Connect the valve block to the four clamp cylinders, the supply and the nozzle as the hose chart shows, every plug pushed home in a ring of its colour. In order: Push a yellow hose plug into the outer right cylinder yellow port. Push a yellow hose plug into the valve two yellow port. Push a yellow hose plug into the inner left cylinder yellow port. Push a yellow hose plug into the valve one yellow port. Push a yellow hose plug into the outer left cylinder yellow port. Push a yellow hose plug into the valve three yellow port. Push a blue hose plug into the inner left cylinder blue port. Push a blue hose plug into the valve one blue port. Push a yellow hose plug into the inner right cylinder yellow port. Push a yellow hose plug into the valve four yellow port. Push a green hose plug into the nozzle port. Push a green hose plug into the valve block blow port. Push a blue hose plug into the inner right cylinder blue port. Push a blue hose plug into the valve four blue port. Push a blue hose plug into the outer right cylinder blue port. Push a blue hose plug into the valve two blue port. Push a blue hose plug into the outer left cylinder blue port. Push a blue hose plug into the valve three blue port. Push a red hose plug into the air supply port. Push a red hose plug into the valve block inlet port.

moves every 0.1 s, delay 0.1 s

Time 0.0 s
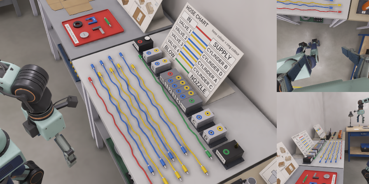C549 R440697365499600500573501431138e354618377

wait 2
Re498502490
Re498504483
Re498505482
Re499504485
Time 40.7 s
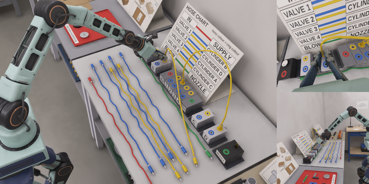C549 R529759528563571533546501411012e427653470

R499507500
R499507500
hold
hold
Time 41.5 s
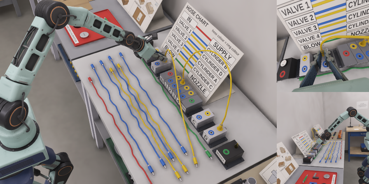C549 R529760528563571533546501411012e428655470

R497517499498500502500
R498513499499500501500
R498507499499500501500
R499502500499500501500
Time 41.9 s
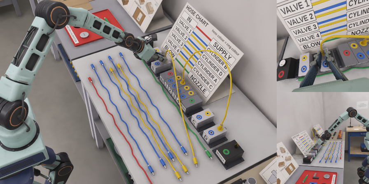C549 R529761528563570533546501411012e427655471

R500499500
R500498500
hold
hold
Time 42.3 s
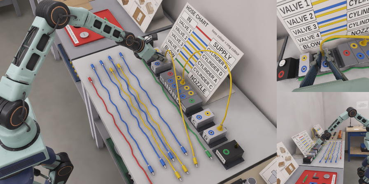C549 R529761528562571532545501411012e427655471

R500498500500500499512
hold
hold
hold
R494498497
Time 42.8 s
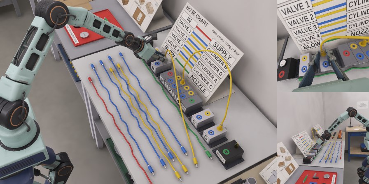C549 R529761528563570532545500411024e427655471

R485494492499499501500
R474490487498498502500
R465488483495497503500
R462487480492495504500
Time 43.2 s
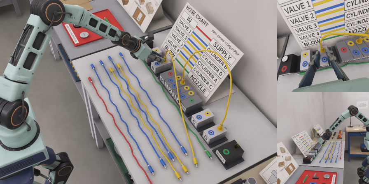C549 R523758525562572532547500412024e423649469

R461487477490494505500
R470489473489493506500
R483491468487492507500
R498495462485492507500
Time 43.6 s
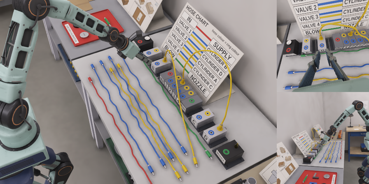C549 R507753515554579528555491417024e415638459

R508497457485491508500
R513498457485490508500
R515498455484490508500
R514499456484490508500
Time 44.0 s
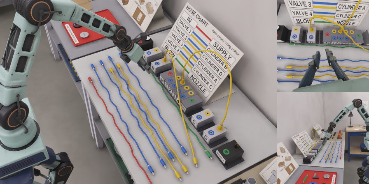C549 R510751495541590514569480431024e426633445

R513499458485491508500
R513500458485491508500
R513500458485490508500e514507497
R514501457484490507500e515509500
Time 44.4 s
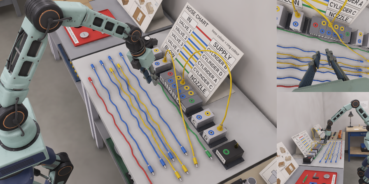C549 R515750479530595500580475445024e432634441

R515501458484491507500e517511500
R518503460485491507500
R523506460485491507500
R526509462485491507500
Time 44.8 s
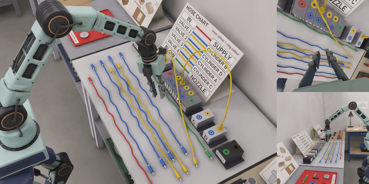C549 R522751461520596482590474464024e439639441

R528510463484490508500
R529510462484490507500
R529510461485490507500
R528510461485490507500
